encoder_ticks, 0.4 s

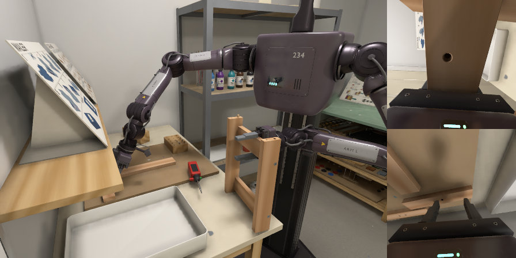R joints 85 55 -123 73 -31 -13 -44, 616 -445 78, 47 -16 -87, 41 91 5, 60. L joints 19 37 -100 128 69 -13 94, 365 -27 260, 88 -47 -4, -2 4 -100, 59. Torso joints 820. Base. Camera 924 321 574, -66 -66 -36, -70 71 -1
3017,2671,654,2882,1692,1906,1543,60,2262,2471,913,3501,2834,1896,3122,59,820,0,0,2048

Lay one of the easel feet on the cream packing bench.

2957,2614,674,2675,1772,2011,1404,60,2261,2469,913,3501,2837,1896,3111,49,820,0,0,2048
